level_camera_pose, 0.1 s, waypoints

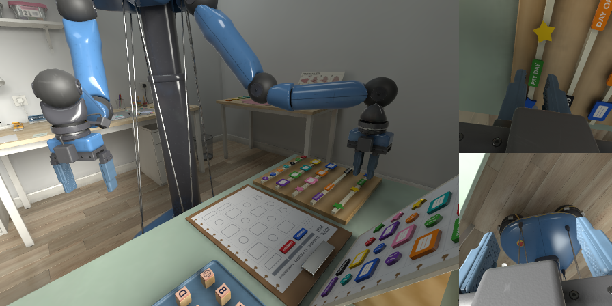R -346 245 452, 0 100 0, -100 0 5, 94. L 373 305 562, 0 100 -1, -67 0 74, 24. Base. Camera 362, -2 37 93, 100 5 0
R414561363500600500400500505094 L593576391500600499433500574024 B500500500

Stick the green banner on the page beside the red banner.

L593576391501600500432500573024
